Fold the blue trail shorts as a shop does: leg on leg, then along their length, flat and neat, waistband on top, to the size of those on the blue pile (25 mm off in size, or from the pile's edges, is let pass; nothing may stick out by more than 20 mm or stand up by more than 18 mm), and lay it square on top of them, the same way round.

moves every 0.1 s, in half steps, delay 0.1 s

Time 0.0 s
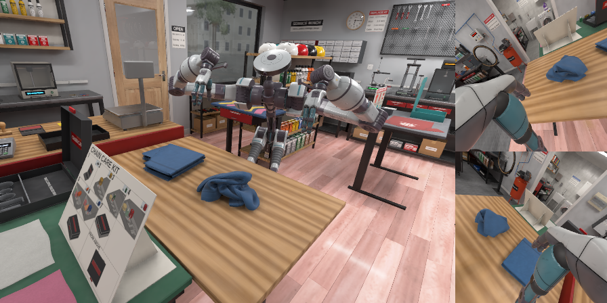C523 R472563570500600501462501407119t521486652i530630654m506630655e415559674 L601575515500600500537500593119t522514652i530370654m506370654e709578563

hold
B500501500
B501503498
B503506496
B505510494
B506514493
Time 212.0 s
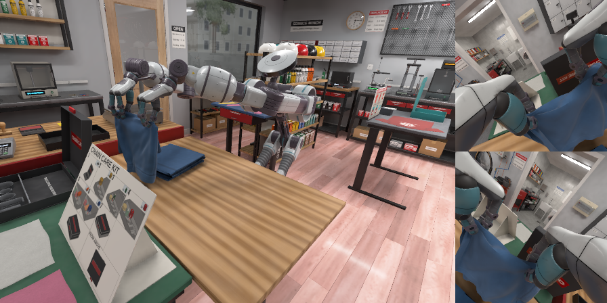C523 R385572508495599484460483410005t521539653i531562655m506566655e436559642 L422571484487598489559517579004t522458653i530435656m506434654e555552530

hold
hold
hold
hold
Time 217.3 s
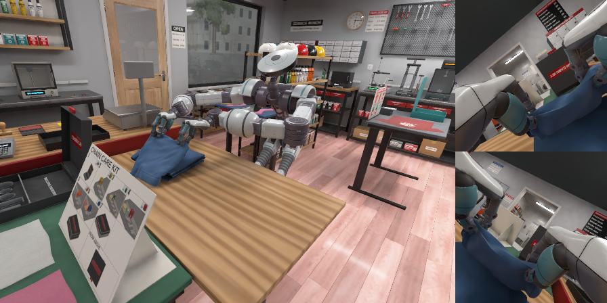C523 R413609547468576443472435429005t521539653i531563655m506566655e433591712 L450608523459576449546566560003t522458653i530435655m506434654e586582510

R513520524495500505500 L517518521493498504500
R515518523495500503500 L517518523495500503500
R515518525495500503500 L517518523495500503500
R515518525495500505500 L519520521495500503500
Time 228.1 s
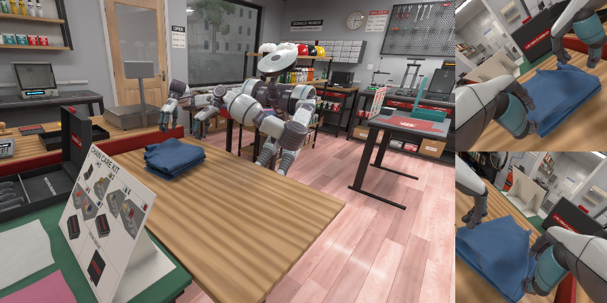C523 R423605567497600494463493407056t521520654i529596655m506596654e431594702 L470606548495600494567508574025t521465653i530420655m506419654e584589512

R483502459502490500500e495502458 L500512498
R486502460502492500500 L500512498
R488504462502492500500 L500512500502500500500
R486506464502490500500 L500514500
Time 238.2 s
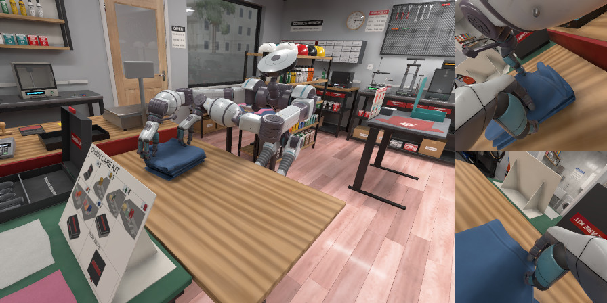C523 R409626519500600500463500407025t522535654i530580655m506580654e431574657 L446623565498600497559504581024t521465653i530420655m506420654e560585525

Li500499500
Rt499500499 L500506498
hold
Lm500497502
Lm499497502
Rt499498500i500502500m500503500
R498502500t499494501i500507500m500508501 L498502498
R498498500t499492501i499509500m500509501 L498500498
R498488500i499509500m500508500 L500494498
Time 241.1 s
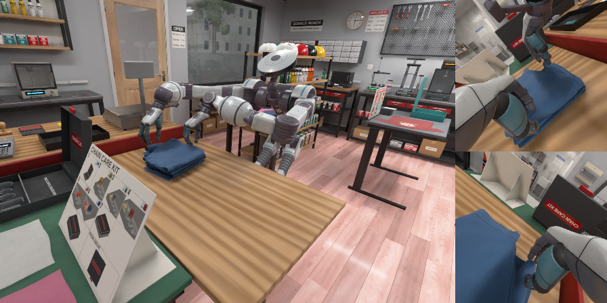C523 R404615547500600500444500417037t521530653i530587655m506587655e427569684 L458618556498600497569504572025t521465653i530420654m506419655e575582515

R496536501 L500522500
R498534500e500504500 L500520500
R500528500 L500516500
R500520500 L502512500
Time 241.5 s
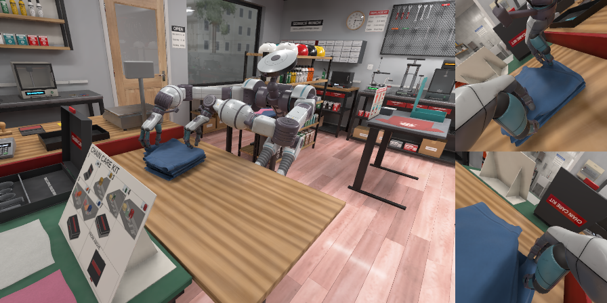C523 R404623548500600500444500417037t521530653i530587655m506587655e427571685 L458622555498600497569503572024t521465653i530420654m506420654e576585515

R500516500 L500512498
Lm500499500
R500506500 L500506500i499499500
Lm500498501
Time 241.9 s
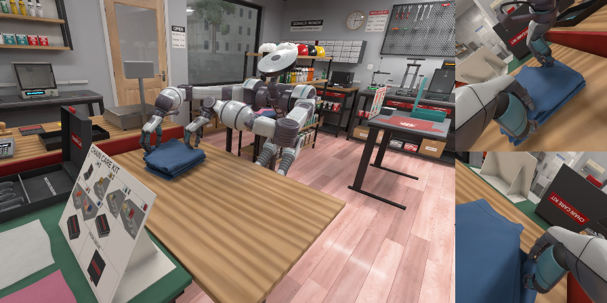C523 R404626548500600500444500417037t521530653i530587655m506587655e428572685 L458623555497600497569504572024t521465653i530420654m506420654e576586515

Rt501499500
Ri500500499 Li500499501
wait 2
Lm501498501
R500498500 L500502498i501499500
R498492500i500500501 L500496498
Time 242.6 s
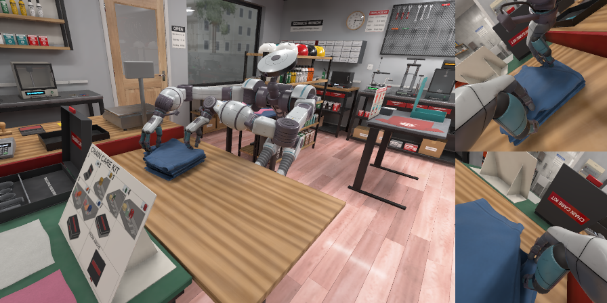C523 R404626548500600500444500417037t521529653i530587654m506587655e428572685 L458623555497600497569504572025t521465653i529420655m506419655e576586515

R498484500 L500490500
R500476500 L500484500
R500468500 L500478500m499499500
R500464502 L502474498e503480495
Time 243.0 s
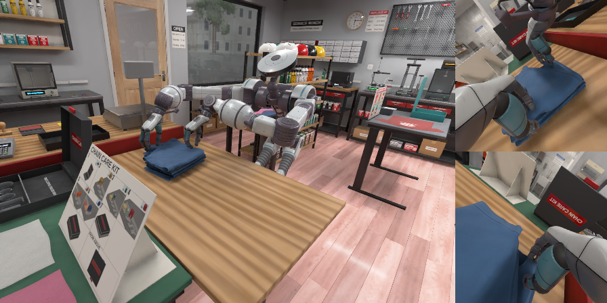C523 R404622548500600500444500417038t522529653i530587655m506587655e427571685 L458621555498600497569504572026t521465653i530419655m507418655e576585515

R501466504 L504476497m499501500
R506472507 L505482497i500501500m500501500
R513480514500496500500 L507486494
R519486523 L512488489
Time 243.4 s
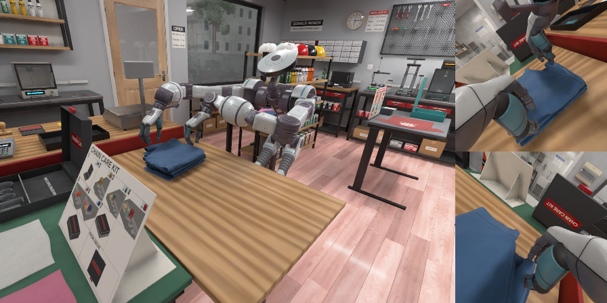C523 R405615549500600500444500417038t522529653i530587655m506587655e427569686 L459616555498600497569504572025t522465653i530419655m506419655e576582515

R527488533502496500500e501492536 L518490486500498500500
R535488540502496500500e503490542 L521492483
R537490543500494500500e504496548 L523492483
R537492543e505494544 L523492481
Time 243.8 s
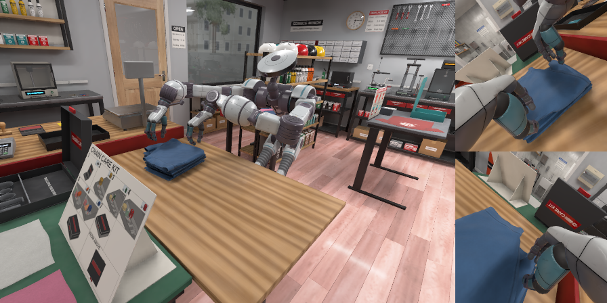C523 R411612556499600500447500415038t522529653i530587655m506587655e428568693 L463614552497600497569504573025t521465653i530420655m506419655e579581513

R537498543502496498500 L521498483
R537498539502494498500 L521498481500498500500
R537504539502494498500 L523504481
R539506541500494500500 L525504481
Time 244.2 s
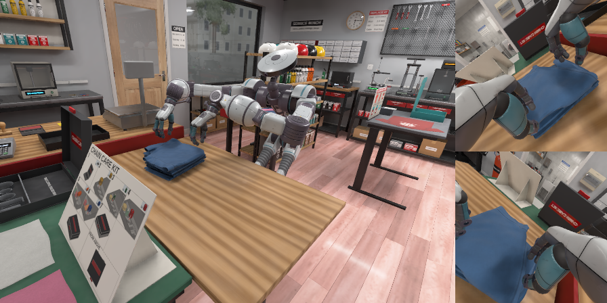C523 R419612565500600500451500413038t522529653i530587655m506587655e429568703 L468613548497600497568504573025t521465653i530420655m506419655e585581510

R539508543500494500500 L525506481500498498500
R539508541 L525506481
R532510534502496498500 L522508485e525500491
R526514525502494498500 L518510486500498500500e523500491
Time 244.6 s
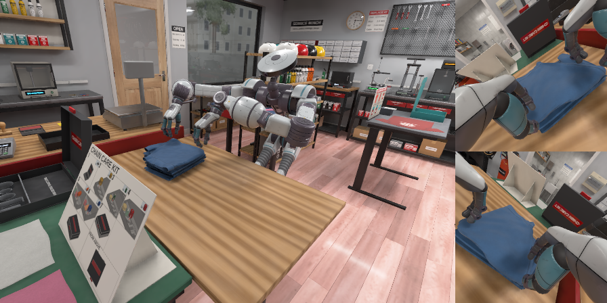C523 R427613574499600500453499412038t522529653i530587655m506587655e431569712 L473615544498600497567504574025t521465653i530420655m506419655e591582508

R516518517 L511514492e513504495
R508522511 L505518495
R503530504 L502522498
R500534502e501502504 L502526498
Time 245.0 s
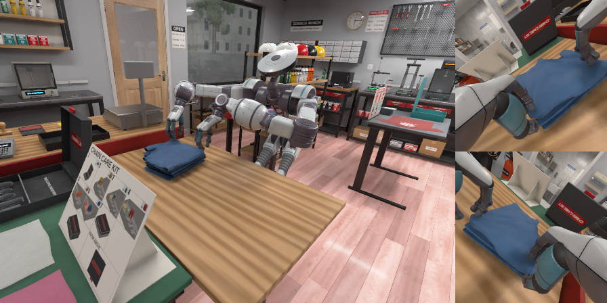C523 R430617578500600500456500410038t522529653i530587655m506587655e432570716 L475618542498600497567504574025t521465653i530420655m506419655e594583507

R500532502 L500526500
R500526500 L500522500
R500522500 L500516502
R500514500 L500512500
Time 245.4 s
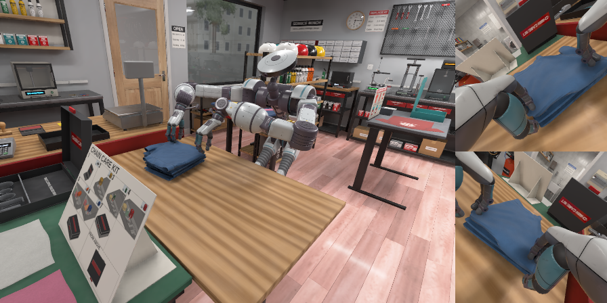C523 R430624578500600501456501410038t522529653i530587655m506587655e432571717 L476623542498600497567504574025t521465653i530420655m506419655e595586507

R500506500 L500508500
Li499499499m500501499
hold
hold
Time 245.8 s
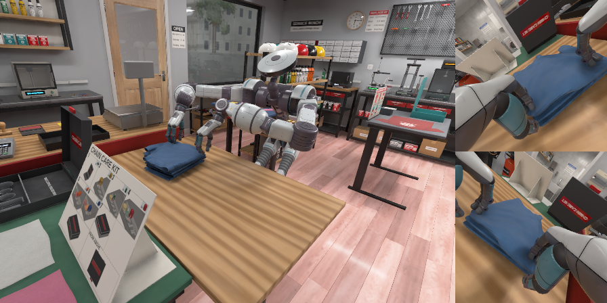C523 R431625578500600500456500410038t522529653i530587655m506587655e432572717 L476624542497600497567504574025t521465653i530420654m506419654e595587507

Ri500500499
Li500500501
hold
R500496500 L500496500m500499500
R500490500m500500499 L500490500
R500478500 L502480500i501499500e500484498
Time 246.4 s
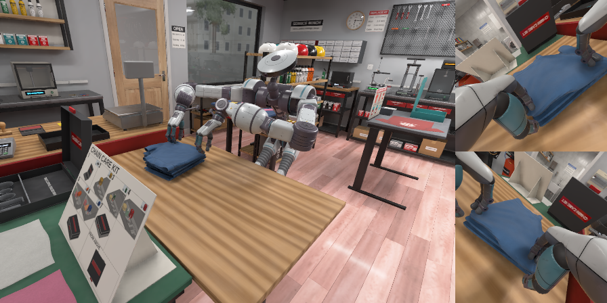C523 R431624578500600500456500410038t522529653i530587654m506587655e432572717 L476623542498600497567504574025t521465653i529419655m506419654e595587507

R498470502i500500501 L502472500e500478498
R498462502 L502464500i501500500
R499462504m500500501 L502462502
R499464504498498502500 L505466503i500501500
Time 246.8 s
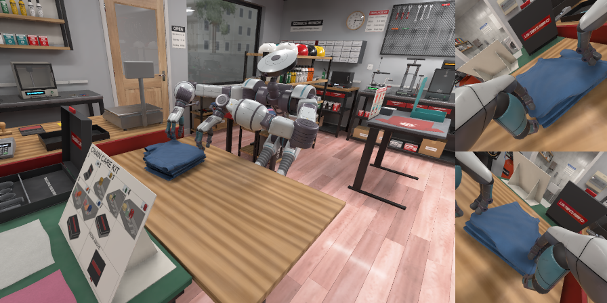C523 R430618578500600500456500410038t522529653i530587655m506587654e432570717 L476617542498600497567504574025t521465653i530419655m506419654e595583507

R500466508496500503500 L509470504498502502500
R497468513495500503500 L514470507
R494470520495500503500 L518470511496502503500
R491470526495500503500 L524472516496502503500e515480493
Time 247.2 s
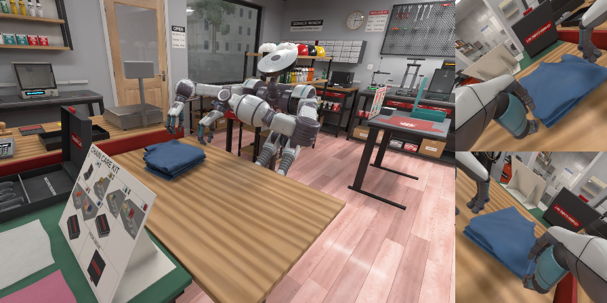C523 R430610580498600497456497410038t522529653i530587655m506587655e433569720 L478610543496600496567505574025t521465653i530420655m506419654e595581506

R488474531492500502500 L528476517496502503500
R486478531492500502500 L530478516496502503500
R486482531495500503500 L530482516496502503500
R490488522 L523488512
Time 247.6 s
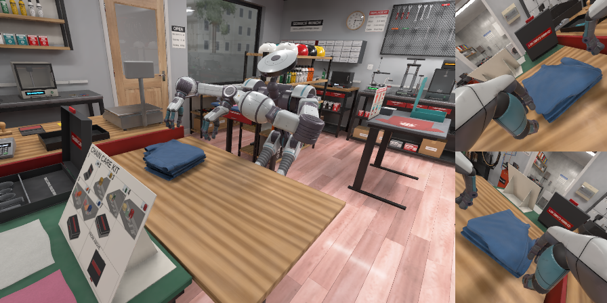C523 R427605587496600492456491411038t522529653i530587655m506587655e436569728 L484605547493600493568510572025t521465653i530420655m506419654e599577505

R493494514498500500500 L514494507500502500500
R495498507 L507498503
hold
hold
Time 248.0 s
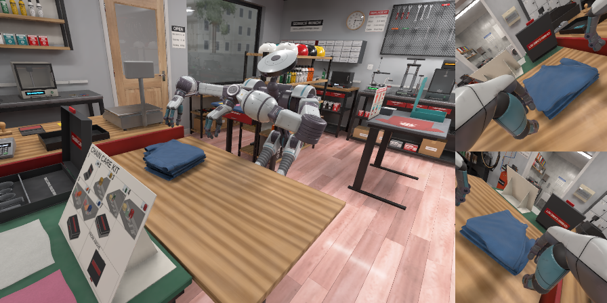C523 R426604590495599491456490411038t522529653i530587655m506587655e438569733 L487604548493599493569510571025t521465653i530420655m506419654e601577505

hold
R504504499
R510508500498502502500
R516512501495502503500
R523518501493504504500
R529524502491506504500
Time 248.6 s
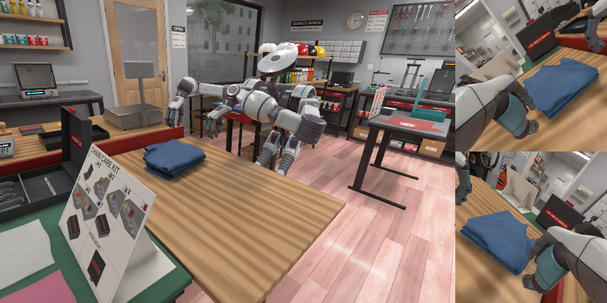C523 R427605589494599489455488411038t522529653i530587655m506587655e438569734 L487604548493599493569510571025t521465653i530420655m506419654e601577505

R531528502489506506500
R529530500489506506500
R526532499489506506500
R524534499489506506500
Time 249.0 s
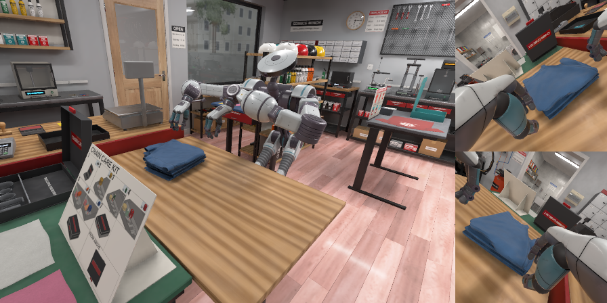C523 R433611590489598482452479415038t522529653i530587655m506587655e440571737 L487603548493599493569510571025t521465653i530420655m506419654e601577505

R522534499489506504500
R522534498491504504500
R517534494493504504500
R513536493495504503500
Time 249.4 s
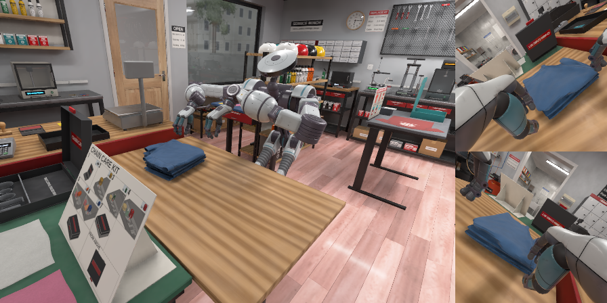C523 R438618589484596475450471419038t522529653i530587655m506587655e441573739 L487603548493599493569510571025t521465653i530420655m506419654e601577505

R513538493496504503500e494502491
R509534494496504503500
R505528495
R505524497498502500500
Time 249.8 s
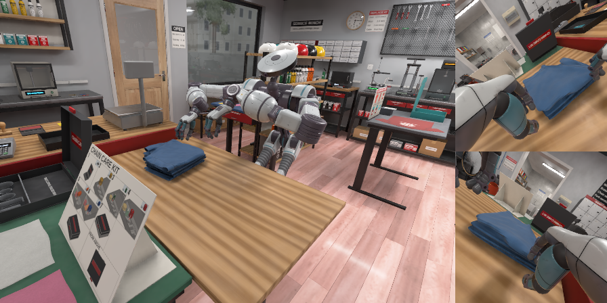C523 R441625587481594472448467421038t522529653i530587655m506587655e440574737 L487603548493599493569510571025t521465653i530420655m506419654e601577505

R502514498
R499508496
R496506493
R494504491
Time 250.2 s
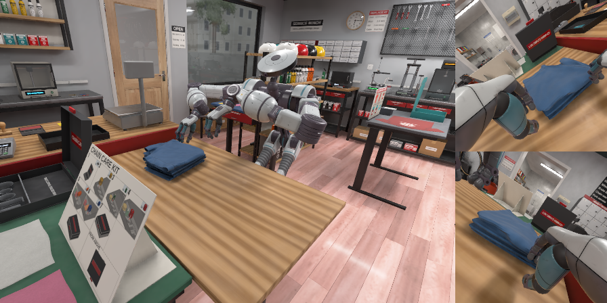C523 R441629587481594472447466422038t522529653i530587655m506587655e439575736 L487604548493599493569510571025t521465653i530420655m506419654e601577505

R492500491
R494498491
R494500491
R494500491
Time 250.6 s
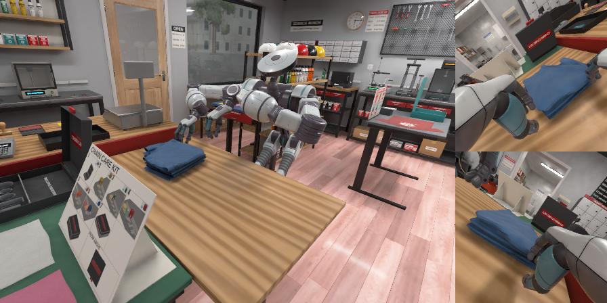C523 R440629585481594472447466422038t522529653i530587655m506587655e438575734 L487604548493599493569510571025t521465653i530420655m506419654e601577505

R494500489
R494500489
R494500493
R495500495
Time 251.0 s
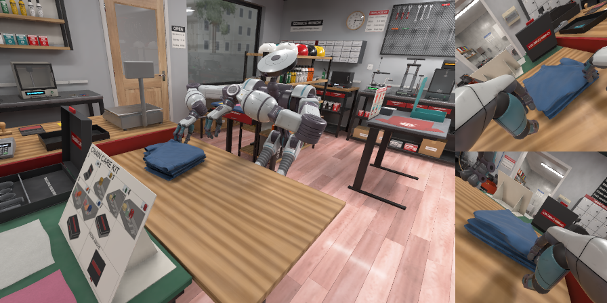C523 R438629582481594472447466422038t522529653i530587655m506587655e437575732 L487604548493599493569510571025t521465653i530420655m506419654e601577505

R497500496
hold
R500500498
Ri500500499
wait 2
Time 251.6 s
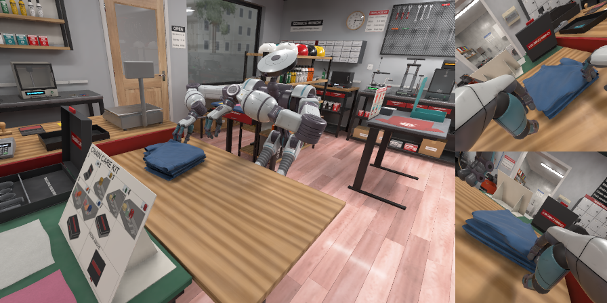C523 R438629582481594472447466422037t522529653i530586654m506587655e437576731 L487604548493599493569510571025t521465653i530420655m506419654e601577505

R505500505
R511500512
R519500514
R527500511i500500501
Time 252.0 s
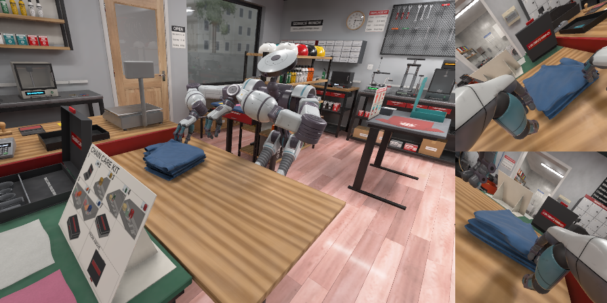C523 R439629583481594472447466422038t522529653i530587654m506587655e437575732 L487604548493599493569510571025t521465653i530420655m506419654e601577505

R531500500
R534502489
R535502483
R535502483
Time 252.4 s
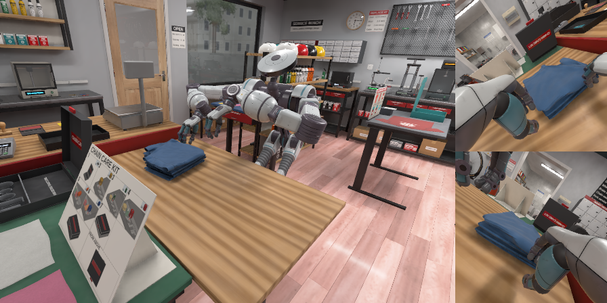C523 R446629583481594472447466422038t522529653i530587655m506587655e437576731 L487604548493599493569510571025t521465653i530420655m506419654e601577505

R533500481e486500464
R529500480
R521498481
R514500487
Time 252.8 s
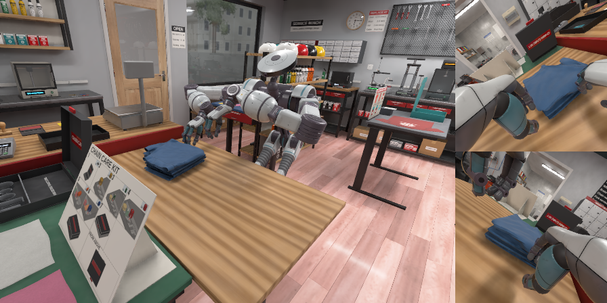C523 R453629578481594472447466422038t522529653i530587655m506587655e434577723 L487604548493599493569510571025t521465653i530420655m506419654e601577505

hold
hold
hold
R495500497
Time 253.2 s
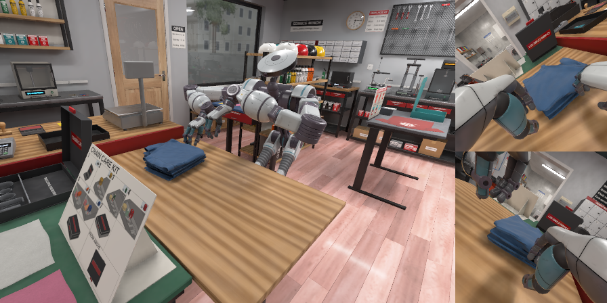C523 R454629577481594472447466422038t522529653i530587655m506587655e433577721 L487603548493599493569510571025t521465653i530420655m506419654e601577505

R491502494
R490502490
R492500489
R494498489
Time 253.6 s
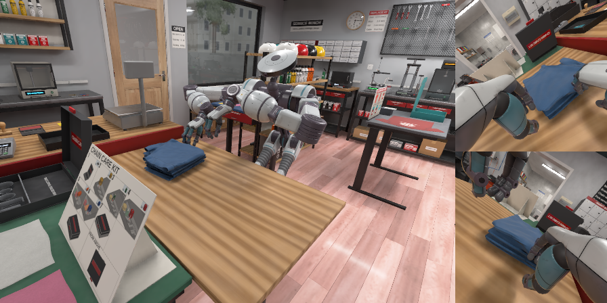C523 R452630576481594472447466422038t522529653i530587655m506587655e433578720 L487604548493599493569510571025t521465653i530420655m506419654e601577505

R494498491
R494500491
R494500491
R496500493
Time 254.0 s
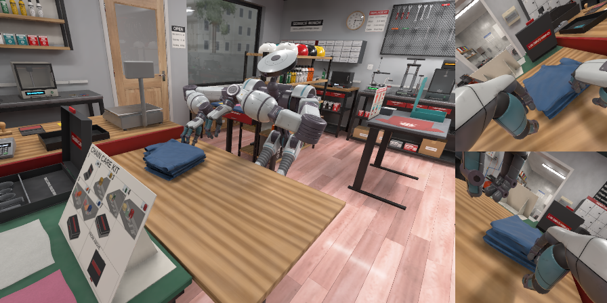C523 R451629574481594472447466422037t522529653i530587655m506587655e433578718 L487604548493599493569510571025t521465653i530420655m506419654e601577505

R497500495
R495502497
hold
R500502502
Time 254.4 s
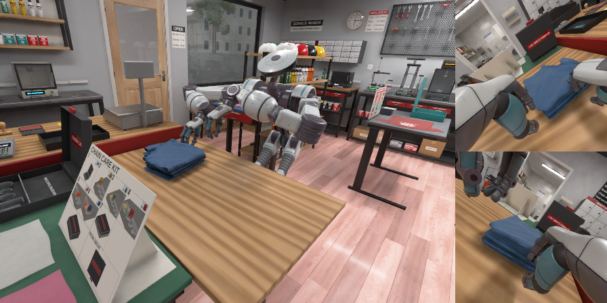C523 R450629573481594472447466422038t522529653i530587655m506587655e432578717 L487604548493599493569510571025t521465653i530420655m506419654e601577505

R503500505
R506500509m500501500
R507500513
R509498516
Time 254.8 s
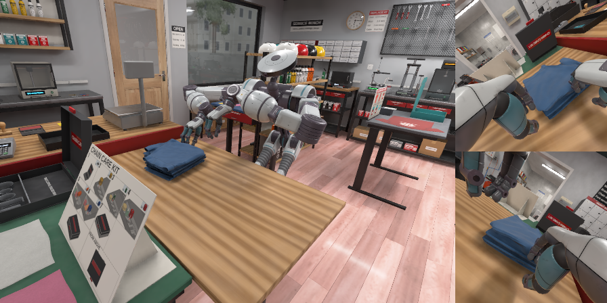C523 R451629574481594472447466422038t522529653i530587655m506587655e433578718 L487604548493599493569510571025t521465653i530420655m506419654e601577505

R512496518
R509498513m500499500
R503500504
hold
